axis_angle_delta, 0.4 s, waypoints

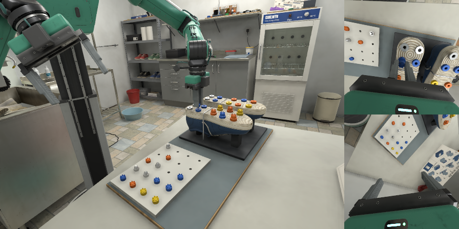R 517 13 365, 31 36 -88, 15 90 42, 110. L 356 435 183, 0 0 -100, -37 93 0, 17. Base. Camera 952 9 439, -82 42 -38, 48 88 -7

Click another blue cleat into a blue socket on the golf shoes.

right position: -0.1 0.0 0.0
left position: 0.0 0.0 -2.6; rotation: 0.64 -0.77 0.05 0.2; gripper: 0.0
base: 0.0 0.0 0.0
